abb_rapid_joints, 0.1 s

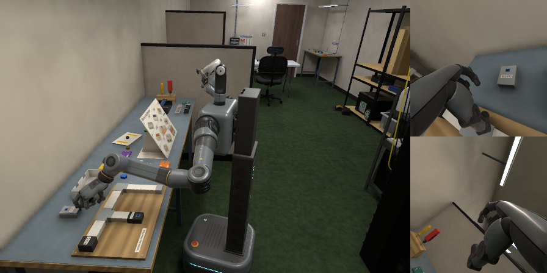R joints -30 48 53 132 4 -50 37, 371 -651 1195, 50 -72 -48, 48 -23 85, 31, tips 17 14 108, 27 79 110, 6 44 75, -13 40 67. L joints -31 70 24 114 36 -69 75, 440 621 897, 16 0 -99, -49 -87 -8, 38, tips 17 -9 115, 27 -83 116, 6 -44 75, -13 -41 67. Torso joints 580. Base. Camera -262 1305 1626, 26 -87 -42, -96 -29 2
T_ROB_R: MoveAbsJ [-30.1,48.1,53.0,131.7,4.3,-49.9,37.5], vmax, fine, tool0;
T_ROB_R: g_MoveTo 30.8;
T_ROB_R: Set_thumb [17.2,13.9,108.1];
T_ROB_R: Set_index [26.9,78.7,109.6];
T_ROB_R: Set_middle [5.6,43.6,74.7];
T_ROB_R: Set_ring [-13.1,40.2,67.0];
T_ROB_L: MoveAbsJ [-30.5,69.5,24.2,113.8,36.3,-69.2,75.2], vmax, fine, tool0;
T_ROB_L: g_MoveTo 38.2;
T_ROB_L: Set_thumb [17.1,-8.6,115.4];
T_ROB_L: Set_index [27.1,-83.2,116.4];
T_ROB_L: Set_middle [5.6,-43.5,74.9];
T_ROB_L: Set_ring [-13.1,-40.5,67.0];
Set_torso [580.0];
Set_base [0.0,0.0,0.0];

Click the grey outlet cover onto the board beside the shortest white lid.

T_ROB_R: Set_thumb [17.1,13.8,108.1];
T_ROB_R: Set_index [27.3,79.2,109.8];
T_ROB_R: Set_middle [5.6,43.8,74.5];
T_ROB_R: Set_ring [-13.2,40.1,66.9];
T_ROB_L: MoveAbsJ [-19.6,73.2,13.4,109.8,32.3,-78.7,91.8], vmax, fine, tool0;
T_ROB_L: g_MoveTo 38.5;
T_ROB_L: Set_thumb [17.0,-8.2,115.2];
T_ROB_L: Set_index [27.3,-83.1,116.4];
T_ROB_L: Set_middle [5.6,-43.5,75.0];
T_ROB_L: Set_ring [-13.1,-40.5,67.1];
